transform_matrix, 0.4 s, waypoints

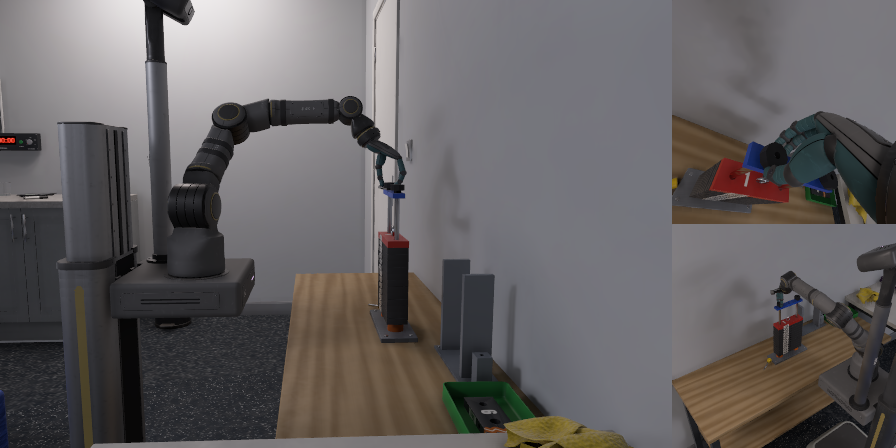R 538 150 377, 0 1 -100, 92 -39 0, 27, tips 13 20 106, 20 61 106, 5 59 106. Base. Camera 332 -1203 438, 5 99 -13, 100 -5 0
matrix: 0.388 0.922 0.003 0.538 0.922 -0.388 0.005 0.150 0.006 0.000 -1.000 0.377; gripper: 0.027; thumb: 0.013 0.020 0.106; index: 0.020 0.061 0.106; middle: 0.005 0.059 0.106
base: 0.000 0.000 0.000

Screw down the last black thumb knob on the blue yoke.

matrix: 0.387 0.922 0.003 0.538 0.922 -0.387 0.005 0.150 0.006 0.001 -1.000 0.377; gripper: 0.009; thumb: 0.016 0.047 0.095; index: 0.018 0.043 0.101; middle: 0.005 0.044 0.100
